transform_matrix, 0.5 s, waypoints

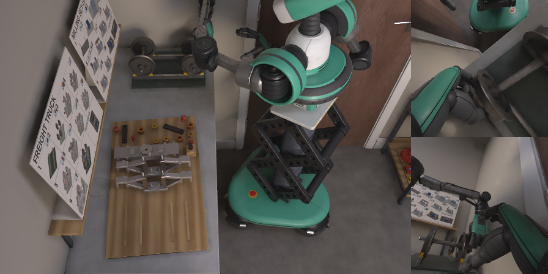R 363 -97 105, 70 69 -15, 29 -9 95, 96, tips 15 -12 123, 21 106 124, 4 106 125, -13 107 122, -28 104 102. L 558 -15 89, 55 39 -73, 59 44 68, 22, tips 15 -21 125, 15 -72 126, 6 -43 73, -10 -39 63, -22 -40 58. Base. Camera -365 1139 1299, 37 -48 -79, -80 -60 -1
right matrix: -0.650 0.287 0.704 0.363 0.713 -0.090 0.695 -0.097 0.263 0.954 -0.146 0.105; gripper: 0.096; thumb: 0.015 -0.012 0.123; index: 0.021 0.106 0.124; middle: 0.004 0.106 0.125; ring: -0.013 0.107 0.122; little: -0.028 0.104 0.102
left matrix: -0.588 0.590 0.554 0.558 0.809 0.439 0.392 -0.015 -0.012 0.678 -0.735 0.089; gripper: 0.022; thumb: 0.015 -0.021 0.125; index: 0.015 -0.072 0.126; middle: 0.006 -0.043 0.073; ring: -0.010 -0.039 0.063; little: -0.022 -0.040 0.058
base: 0.000 0.000 0.000

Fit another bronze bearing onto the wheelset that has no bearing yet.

right matrix: -0.649 0.288 0.704 0.363 0.714 -0.089 0.694 -0.097 0.263 0.953 -0.148 0.105
left matrix: -0.577 0.595 0.560 0.533 0.817 0.443 0.370 -0.020 -0.028 0.671 -0.741 0.155; thumb: 0.015 -0.022 0.125; index: 0.015 -0.071 0.125; middle: 0.006 -0.044 0.074; ring: -0.010 -0.040 0.066; little: -0.021 -0.039 0.059
